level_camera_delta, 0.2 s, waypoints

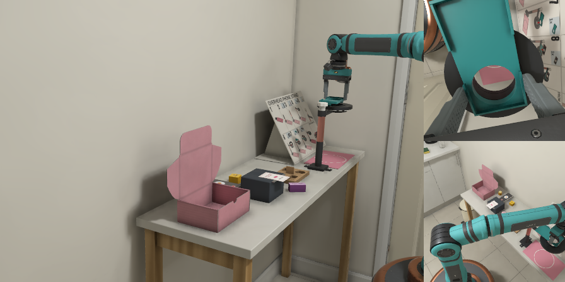R 541 275 1977, 0 100 0, -85 0 52, 74. Camera 558, 0 24 97, 100 -2 0

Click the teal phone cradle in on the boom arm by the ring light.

R500503501500502500490
